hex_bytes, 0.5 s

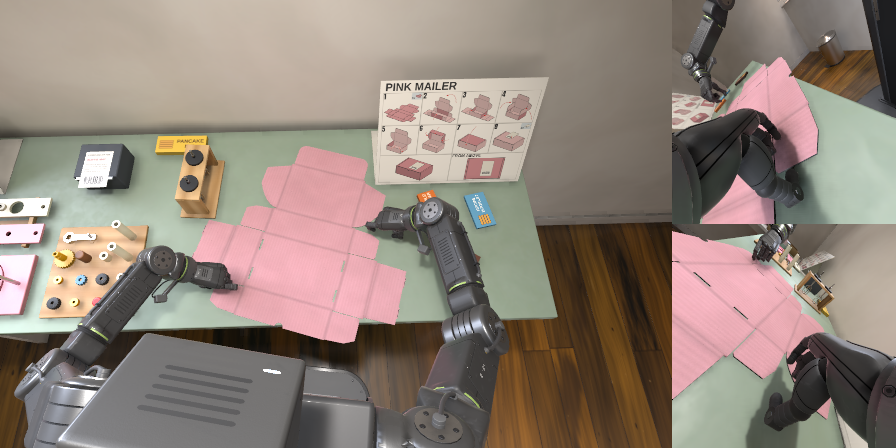R 127 1008 398, -8 100 2, -96 -9 27, 28, tips 13 11 91, 13 68 92, 5 37 62, -8 34 56, -18 33 50. L -302 1042 257, 7 100 0, -99 7 9, 29, tips 13 -11 90, 13 -68 91, 5 -36 62, -8 -34 56, -18 -33 50. Base. Camera 1042, 0 92 39, 100 0 0

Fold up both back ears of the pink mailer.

800800800800800800A5B8008008008008008008008008008008008008008008008D26B18177FF7F471AA3B800800800800800800800800800800800800800800800800800800
